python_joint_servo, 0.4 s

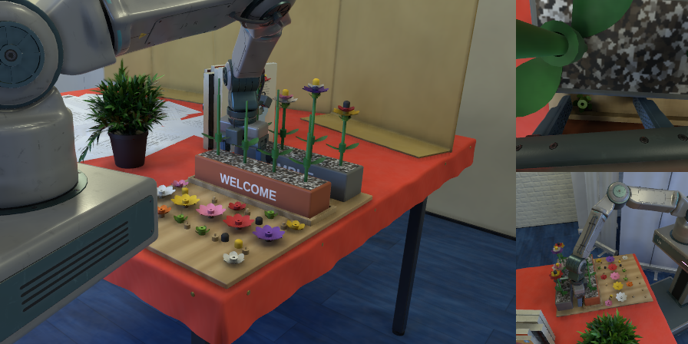R joints -151 -76 -130 77 -67 51 45, 689 -6 27, 10 1 -99, -13 -99 -3, 82. Torso joints 563. Base. Camera -351 -485 442, 86 37 -34, 40 -91 4
arm.servo_j([-2.643, -1.325, -2.277, 1.350, -1.163, 0.886, 0.781])
arm.gripper.move(0.082)
torso.move(0.563)
base.move(0.000, 0.000, 0.000)

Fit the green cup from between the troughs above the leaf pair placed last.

arm.servo_j([-2.643, -1.326, -2.277, 1.349, -1.163, 0.886, 0.781])
arm.gripper.move(0.054)
